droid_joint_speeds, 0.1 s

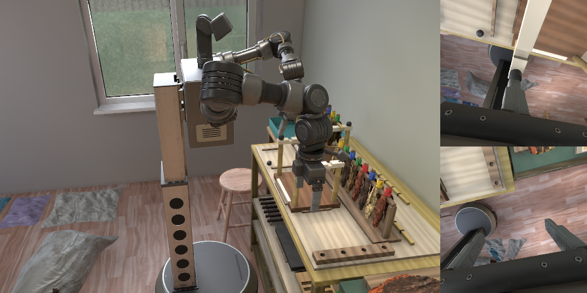R joints 19 123 -28 119 -69 24 110, 269 -600 335, 0 0 -100, 0 -100 0, 110. L joints 108 -2 -103 105 -67 30 19, 371 -19 260, -29 0 -96, 0 -100 0, 0. Torso joints 797. Camera -79 -1394 931, 11 88 -46, 99 -14 -3

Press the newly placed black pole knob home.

[-0.08, -0.02, 0.07, -0.04, -0.01, 0.00, 0.00, 0.00, -0.11, -0.03, -0.10, -0.09, 0.03, -0.09, -0.08, 1.00, -0.001]
